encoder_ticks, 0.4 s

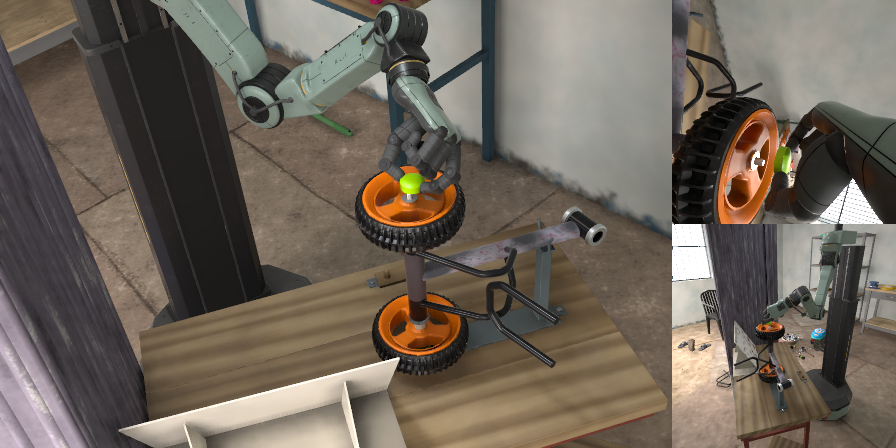R joints -32 28 101 -46 -88 -23, 685 162 1114, 26 -72 -65, 94 35 0, 19, tips 23 30 129, 23 82 131, 8 54 76, -14 52 67. Torso joints 716. Base. Camera 1581 -361 1959, -69 30 -66, 49 86 -12
1683,2366,3203,1524,1043,1792,19,23,30,129,23,82,131,8,54,76,-14,52,67,716,0,0,2048

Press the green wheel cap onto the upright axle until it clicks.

1675,2344,3214,1519,1046,1804,4,23,33,128,24,78,130,8,53,77,-14,51,68,716,0,0,2048
